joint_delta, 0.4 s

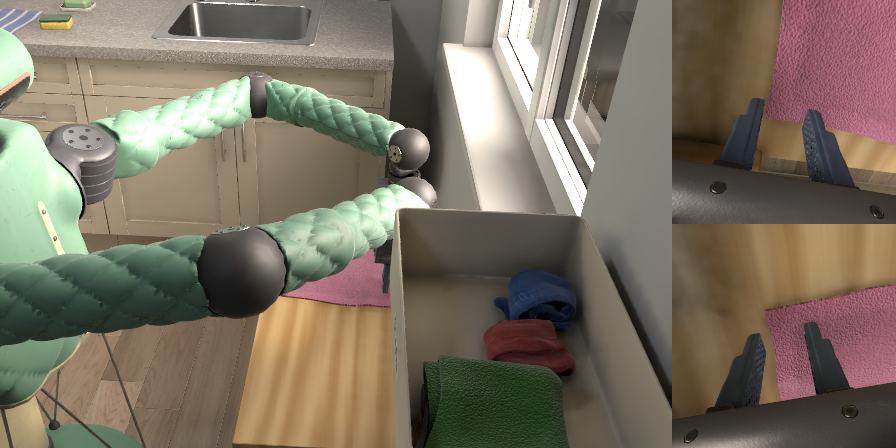R joints 107 -8 -111 76 -63 74 148, 715 332 44, -7 -2 -100, -95 -31 7, 33. L joints 72 76 -69 109 90 -98 -44, 665 531 43, -7 -1 -100, -97 -24 7, 33. Torso joints 463. Camera 897 -750 933, -23 79 -56, 96 29 3

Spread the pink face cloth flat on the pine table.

R486494489498490487506500 L482500494500488521499500
